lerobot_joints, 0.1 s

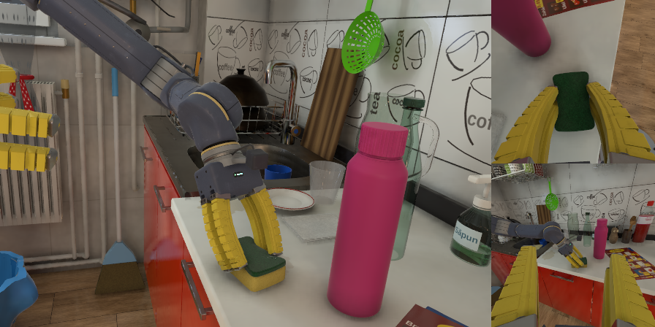R joints 37 51 -50 111 130 -25 133, 588 -120 258, 40 91 -7, 90 -41 -17, 110. L joints 48 27 -61 85 -160 71 5, 725 122 23, 51 -25 -83, -44 -90 0, 47. Camera 923 -374 337, -39 87 -29, 90 43 8
{"right_j1.pos": 36.9, "right_j2.pos": 50.9, "right_j3.pos": -49.6, "right_j4.pos": 110.7, "right_j5.pos": 130.1, "right_j6.pos": -25.3, "right_j7.pos": 132.7, "right_grip.pos": 100, "left_j1.pos": 48.3, "left_j2.pos": 27.4, "left_j3.pos": -61.3, "left_j4.pos": 85.3, "left_j5.pos": -160.3, "left_j6.pos": 71.5, "left_j7.pos": 4.9, "left_grip.pos": 43}

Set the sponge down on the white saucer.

{"right_j1.pos": 36.9, "right_j2.pos": 50.9, "right_j3.pos": -49.6, "right_j4.pos": 110.6, "right_j5.pos": 130.1, "right_j6.pos": -25.3, "right_j7.pos": 132.7, "right_grip.pos": 100, "left_j1.pos": 47.9, "left_j2.pos": 28.6, "left_j3.pos": -60.9, "left_j4.pos": 85.6, "left_j5.pos": -159.0, "left_j6.pos": 70.7, "left_j7.pos": 4.1, "left_grip.pos": 41}
